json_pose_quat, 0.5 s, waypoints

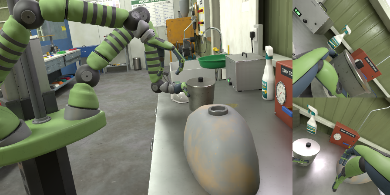R 467 397 1128, 1 8 -100, 87 49 5, 65, tips 15 1 145, 23 81 144, 6 81 144. L 444 619 978, 95 -26 -14, -27 -96 0, 118, tips 14 23 142, 22 -113 143, 5 -112 143. Camera 1218 -343 1331, -75 61 -28, 65 75 -11
{"right": {"position": [0.467, 0.397, 1.128], "rotation": [0.015, -0.501, -0.864, -0.037], "gripper": 0.065, "thumb": [0.015, 0.001, 0.145], "index": [0.023, 0.081, 0.144], "middle": [0.006, 0.081, 0.144]}, "left": {"position": [0.444, 0.619, 0.978], "rotation": [0.088, 0.748, -0.101, 0.650], "gripper": 0.118, "thumb": [0.014, 0.023, 0.142], "index": [0.022, -0.113, 0.143], "middle": [0.005, -0.112, 0.143]}}

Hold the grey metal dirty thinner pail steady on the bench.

{"right": {"position": [0.413, 0.524, 1.106], "rotation": [0.021, -0.425, -0.904, -0.052], "gripper": 0.066, "index": [0.023, 0.080, 0.144]}, "left": {"position": [0.394, 0.565, 0.962], "rotation": [0.110, 0.759, -0.134, 0.628], "gripper": 0.106, "thumb": [0.017, 0.007, 0.146], "index": [0.021, -0.085, 0.146], "middle": [0.006, -0.095, 0.144]}}
